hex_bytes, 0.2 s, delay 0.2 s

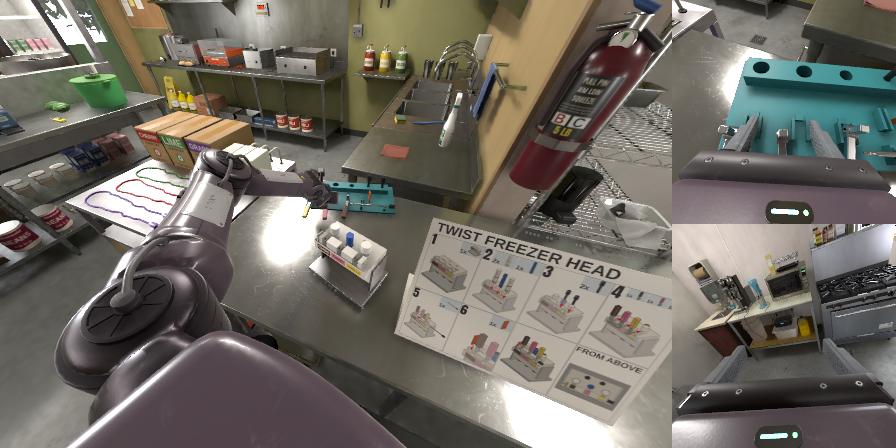R 537 159 -463, 95 26 -17, -23 24 -94, 110. L -41 587 762, 8 66 74, 99 0 -11, 72. Base. Head 40 44. Camera 611, 0 69 72, 100 0 0

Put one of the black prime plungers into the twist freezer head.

8018007FB8008008000007B87C47B177580087B705800800800800800
